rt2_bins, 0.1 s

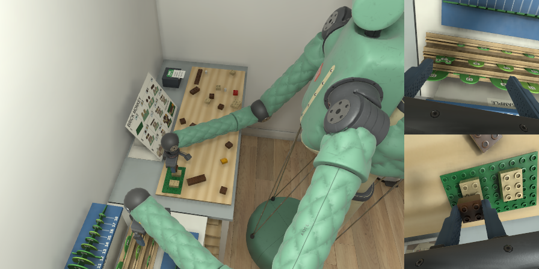R 704 95 834, 0 -1 -100, -9 100 -1, 31. L 671 497 1028, 0 0 -100, 0 100 0, 110. Base. Camera 357 891 2112, 16 -62 -77, -97 -23 -1

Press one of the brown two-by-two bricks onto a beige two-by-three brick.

0 128 128 126 128 128 128 206 128 128 128 128 128 128 0 128 128 128
